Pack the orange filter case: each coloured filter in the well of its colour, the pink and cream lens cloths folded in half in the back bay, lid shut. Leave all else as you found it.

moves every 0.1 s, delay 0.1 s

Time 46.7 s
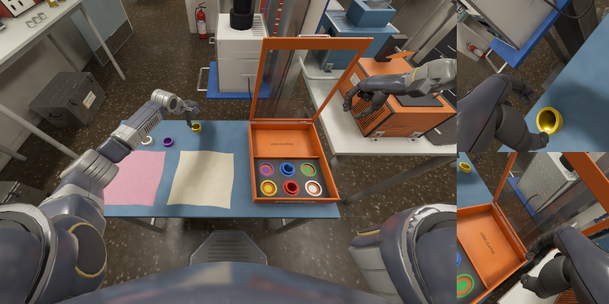C558 R598593343500600500454500589022t515528624i523565625m506565625r490540566l478539559e623585259 L461652389500600500464500407054t515488624i524419625m506419625r490460566l479461559e413600296 E500558

hold
hold
L501500498
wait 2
L499499499
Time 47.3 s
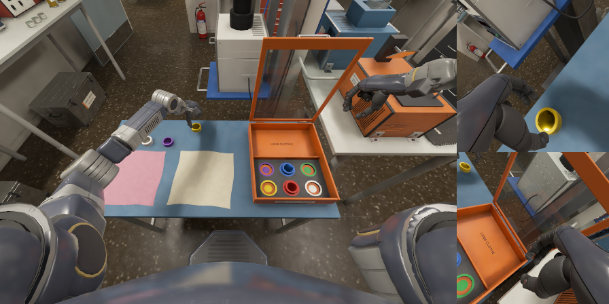C558 R598593343500600500454500589022t515528624i523565625m506565625r490540566l478539559e623585259 L462652389500600500464500407054t515488624i524419625m506419625r490460566l479461559e414600296 E500558

hold
L499502499t500504500i500496500m500496500
L500508499
L500514500
L500519500
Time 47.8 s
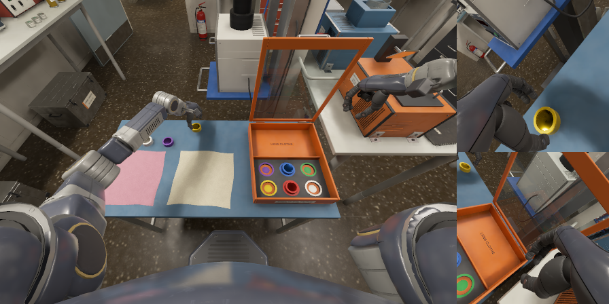C558 R598592343500600500454500589022t515528624i523565625m506565625r490540566l478539559e623585259 L462656389500600500464500407061t515491624i524415625m506415625r490460566l479461559e415601296 E500558

L500519500500500500500e506502502
L500517500e505501503
L500510500
hold
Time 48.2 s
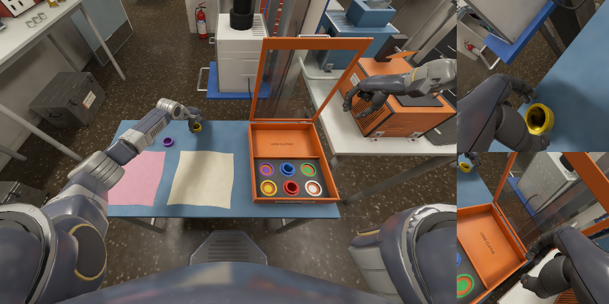C558 R598592343500600500454500589022t515528624i523565625m506565625r490540566l478539559e623584259 L462663389500600500464500407062t515492624i524415625m506415625r490460566l479461559e417602296 E500558

L499500499
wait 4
L499498499
hold
hold
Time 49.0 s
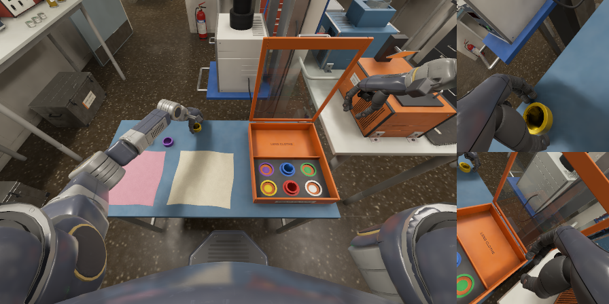C558 R598592343500600500454500589022t515528624i523565625m506565625r490540566l478539559e623584259 L462663389500600500464500407062t515492624i524415625m506415625r490460566l479461559e416602296 E500558

hold
Lt500491500i500509500m500508500
Lt500497500i500501500m500501500
Lt501493500i500503500m500503500r500500499l500499499
Lt500501500i500505500m500505500r500500501l500499500
Li500505500m500505500
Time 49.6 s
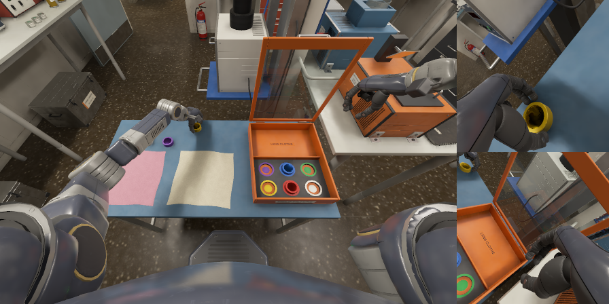C558 R598592343500600500454500589022t515528624i523565625m506565625r490540566l478539559e623584259 L462663389500600500464500407052t515486624i524419625m506419625r490459565l479461559e416602296 E500558

Li500505500m500505500l500500501
Lt500498500i499500500m501500500
Lt501492500i499502500m500502500r500500499l500500499
Lt501486499i499505500m500505499r500500497l501500497
Lt501485498i500507499m499507498
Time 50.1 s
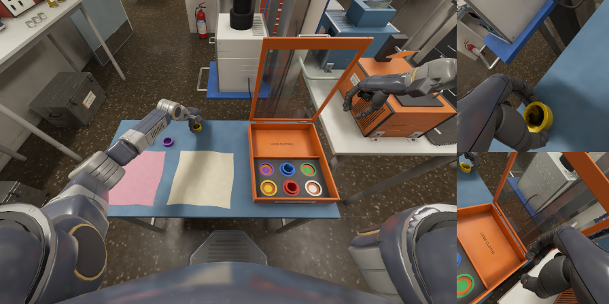C558 R598592343500600500454500589022t515528624i523565625m506565625r490540566l478539559e623584259 L462663389500600500464500407045t515484625i523424625m506424625r491460566l479461559e416602296 E500558

L500494499i500507499m500507498r500500497l501500497
L500484499t500486497i500509498m500509498r499500497
L505476494500501500500l500500498
L514475484500502500500i499508499r500500497l500500498
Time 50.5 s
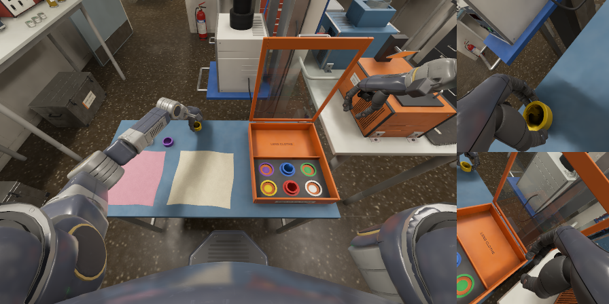C558 R598592343500600500454500589022t515528624i523565625m506565625r490540566l478539559e623584259 L462659389500600500464500407043t515484624i524426625m506425625r490460562l479461556e415601296 E500558

L524479474500504500500t501485498m500507499l500500498
L531486467500505500500r500499497l500499498
L535490464500505500500e499505494
L535491463500506500500e500504496
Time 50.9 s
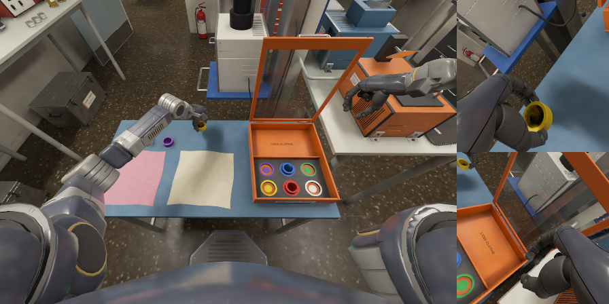C558 R598592343500600500454500589022t515528624i523565625m506565625r490540566l478539559e623584259 L474651378500600500459500409043t515484624i524426625m507425625r490459559l479460553e413604292 E500558

L536491463499506500500r500499498l500499498e503506497
L536490463499506500500e506506499
L536490462500506500500e507505500
L536491462500506500500r499499499e509505502
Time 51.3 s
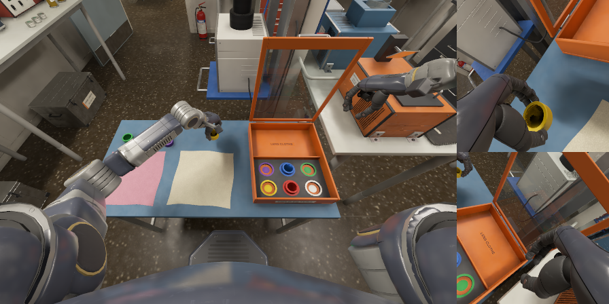C558 R598592343500600500454500589022t515528624i523565625m506565625r490540566l478539559e623584259 L490647362500600500451500413043t515484624i524426625m507425626r490458557l478459551e415606291 E500558

L536492463499506500500e511504504
L536492463499506500500e513503505
L535493463500506500500e515503506
L535495462500506500500e517504507
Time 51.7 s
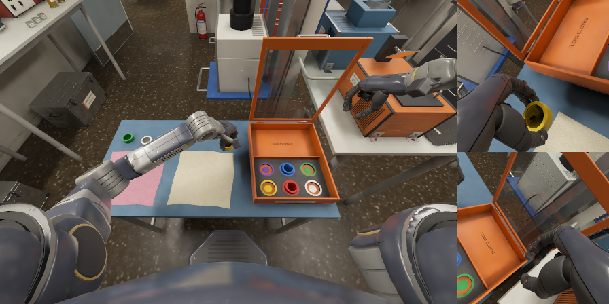C558 R598593343500600500454500589022t515528624i523565625m506565625r490540566l478539559e623585259 L506644345500600500443500418043t515484624i524426625m507425626r489458556l478459551e421608293 E500558

L536497462500505499500e520504507
L536498462500505499500
L536499462500505500500
L536499462500506500500
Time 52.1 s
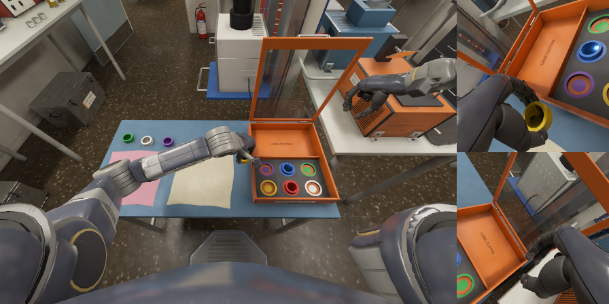C558 R598592343500600500454500589022t515528624i523565625m506565625r490540566l478539559e623584259 L522642329500600500437500423043t515484624i524426625m507425626r489458556l478459551e431610296 E500558

L536499462500506500500
L536500463500506500500e531498509
L530506468500505499500
L520516478500503499500
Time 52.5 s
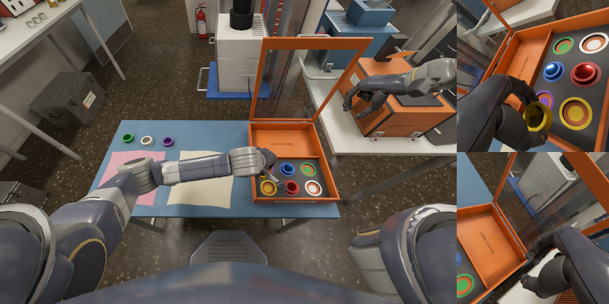C558 R598592343500600500454500589022t515528624i523565625m506565625r490540566l478539559e623584259 L536643315499600500431500428043t515484624i524426625m507425626r489458556l478459551e441610299 E500558

L510522487
L503522495
L500516498t502485498m499508498
hold
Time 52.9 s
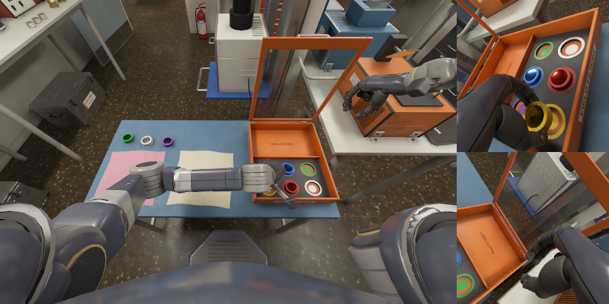C558 R597592344500600500454500589022t515528624i523565625m506565625r490540566l478539559e623584259 L542652309500600500429500430043t515484624i524426625m507425626r489458556l478459551e445614295 E500558

hold
L499499500500500500500
hold
L499502499
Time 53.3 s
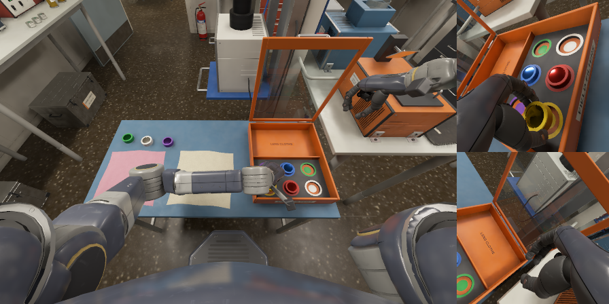C558 R597592344500600500454500589022t515528624i523565625m506565625r490540566l478539559e623584259 L542653308500600500429500430043t516484624i523426625m506425625r489458556l478459551e445614295 E500558

L500508497
L501511497
L500511498e500501499
L499509498
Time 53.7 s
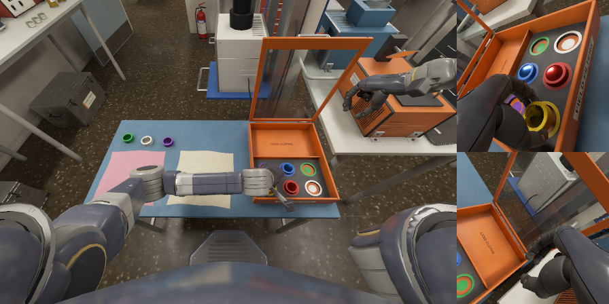C558 R597592344500600500454500589022t515528624i523565625m506565625r490540566l478539559e623584259 L543657308500600500429500430043t516484624i523426625m506425625r489458556l478459551e445615294 E500558

L499507499
L499504499
hold
hold
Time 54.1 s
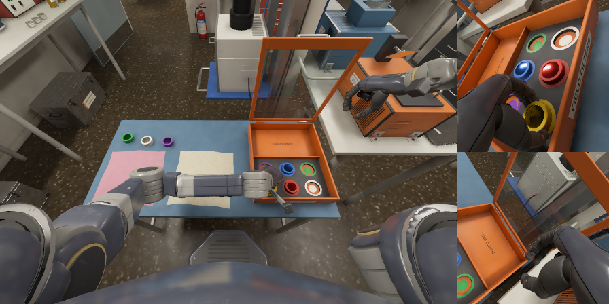C558 R597592344500600500454500589022t515528624i523565625m506565625r490540566l478539559e623584259 L543659308500600500429500430043t516484624i523426625m506425625r489458556l478459551e445615294 E500558

Lt500492499i500504499m500504499
L499501499t501500500i500500501m500501500
Lt500502500i500498500m500498500
Lt500502500i500497500m500497500
Lt500503500i500495500m500496500
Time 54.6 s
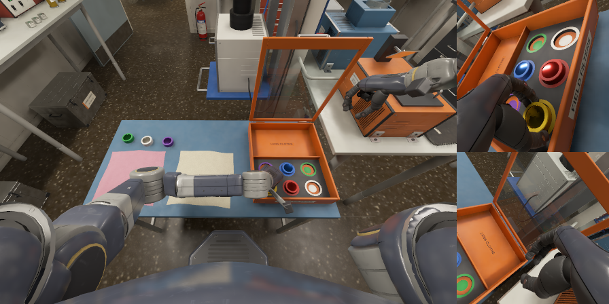C558 R598592344500600500454500589022t515528624i523565625m506565625r490540566l478539559e623584259 L543659308500600500429500430047t516486624i524425625m506424625r489458556l478459551e445615294 E500558

Lt500504500i500494500m500494500r500501502l500501501
Lt499504500i500494500m500494500r501503503l501503503
Li500494500r500501506l501502505
Lr500501504
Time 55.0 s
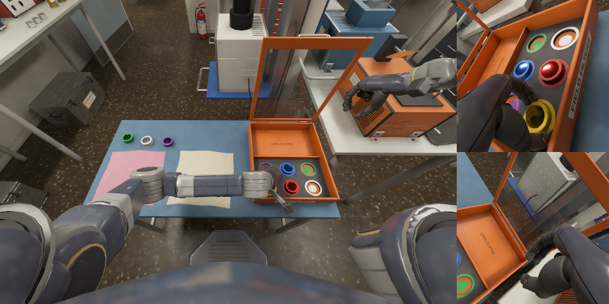C558 R597592344500600500454500589022t515528624i523565625m506565625r490540566l478539559e623584259 L543659308500600500429500430056t515489624i524418625m506418625r490460560l479461554e445615294 E500558

Lr500500503
L498495499m501499500r500500502l500500502
L498483499t500497500m501500500r500500504l500500504
L496470501t500492500i500503500m500503500r500500502l500500502
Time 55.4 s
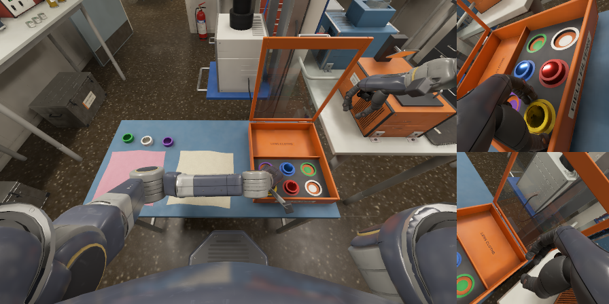C558 R597592344500600500454500589022t515528624i523565625m506565625r490540566l478539559e623584259 L542656308500600500429500430058t515489624i524416626m507417625r490460564l478461558e445615294 E500558

L491463504t501487499i500506500m499506499r500499498l501499498e497487513
L479468510500498500500t500499500i500501500m500501500r500500501l501500501
L464482517500495500500t500505500i500499500
L454493522500493500500i500499500r500500502l500500502
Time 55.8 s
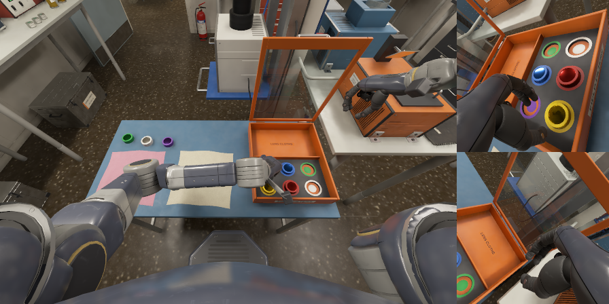C558 R597593344500600500454500589022t515528624i523565625m506565625r490540566l478539559e623584259 L533644313500600500431500427049t515484624i524419626m506420625r490460565l479461559e438612296 E500558

L451497523500493500500r500500501e462501487
L452498523500493501500e463498487
L453499523500494501500e465498484
L453500524500494500500e466497481
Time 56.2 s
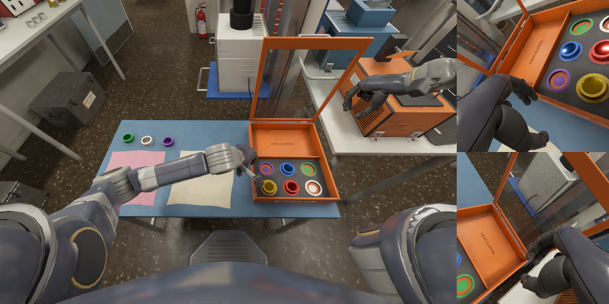C558 R598592344500600500454500589022t515528624i523565625m506565625r490540566l478539559e623584259 L513643323500600500439500421053t515487624i524419626m507419625r490460566l479461559e421612289 E500558

L452502524500494500500
L452503523500493501500
L452504523500492501500
L452505524500492500500e477495481
